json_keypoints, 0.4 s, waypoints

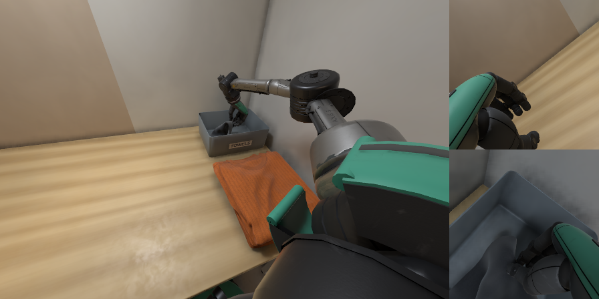R 566 -577 119, 18 12 -98, -29 -94 -17, 0, tips 29 42 123, 20 56 127, 4 46 124, -13 47 121, -28 49 109. L 521 294 225, 32 -14 -94, -85 40 -35, 31, tips 15 -24 124, 21 -69 125, 4 -69 125, -13 -70 122, -28 -72 109. Base. Head -43 35. Camera 119 -60 506, 52 -55 -65, -68 -73 8
{"right": {"points": [543.9, -591.6, 235.9, 568.8, -567.4, 120.6, 563.0, -586.2, 117.1], "thumb": [28.6, 42.2, 122.9], "index": [20.1, 56.0, 126.8], "middle": [4.5, 46.1, 124.4], "ring": [-12.8, 47.1, 121.2], "little": [-27.6, 49.4, 109.2]}, "left": {"points": [482.6, 310.5, 337.5, 499.9, 304.3, 216.3, 542.9, 284.3, 234.0], "thumb": [15.3, -23.7, 124.1], "index": [20.6, -69.1, 124.9], "middle": [4.0, -69.5, 125.0], "ring": [-12.8, -69.7, 121.9], "little": [-27.9, -72.2, 109.0]}, "base": [0.0, 0.0, 0.000], "head": [-0.749, 0.618]}

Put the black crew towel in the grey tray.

{"right": {"points": [532.9, -617.6, 210.5, 558.2, -590.9, 95.8, 551.3, -610.3, 91.7], "thumb": [21.8, 80.2, 99.0], "index": [18.8, 26.7, 112.4], "middle": [5.2, 35.8, 117.6], "ring": [-12.8, 46.9, 121.2], "little": [-27.8, 50.2, 109.1]}, "left": {"points": [482.6, 310.7, 337.5, 499.9, 304.5, 216.2, 543.0, 284.4, 234.0], "thumb": [15.3, -23.8, 124.1], "index": [20.6, -69.2, 124.8], "middle": [4.0, -69.4, 125.1], "ring": [-12.8, -69.6, 122.0]}}
